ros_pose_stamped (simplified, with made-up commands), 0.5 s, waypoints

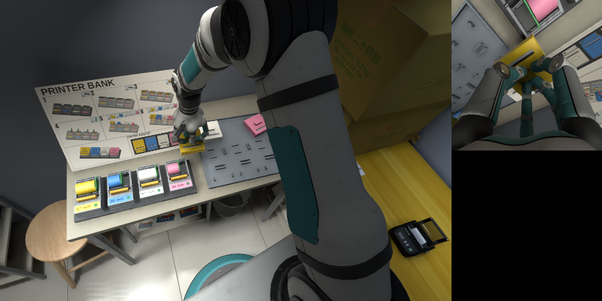R 612 -23 126, 1 0 -100, 98 -22 1, 11, tips 0 -13 146, 22 -8 146, 8 11 146, -8 11 145, -24 -8 146. Base. Camera 148 174 815, 44 -34 -83, -49 -87 10
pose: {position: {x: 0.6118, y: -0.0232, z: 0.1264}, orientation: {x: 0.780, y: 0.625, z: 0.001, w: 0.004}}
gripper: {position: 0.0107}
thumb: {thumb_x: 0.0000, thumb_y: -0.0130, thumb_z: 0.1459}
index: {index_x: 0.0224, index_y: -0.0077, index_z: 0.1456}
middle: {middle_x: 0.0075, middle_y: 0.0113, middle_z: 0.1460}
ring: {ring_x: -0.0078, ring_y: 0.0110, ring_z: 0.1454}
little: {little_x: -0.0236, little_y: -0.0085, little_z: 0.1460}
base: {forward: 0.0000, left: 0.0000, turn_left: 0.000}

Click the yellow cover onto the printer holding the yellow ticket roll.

pose: {position: {x: 0.6082, y: 0.1060, z: 0.1262}, orientation: {x: 0.780, y: 0.625, z: -0.001, w: 0.000}}
gripper: {position: 0.0000}
thumb: {thumb_x: 0.0000, thumb_y: 0.0021, thumb_z: 0.1364}
index: {index_x: 0.0014, index_y: -0.0026, index_z: 0.1346}
middle: {middle_x: -0.0005, middle_y: -0.0077, middle_z: 0.1340}
ring: {ring_x: 0.0004, ring_y: -0.0069, ring_z: 0.1333}
little: {little_x: -0.0018, little_y: -0.0028, little_z: 0.1340}
base: {forward: -0.0002, left: 0.0001, turn_left: 0.000}
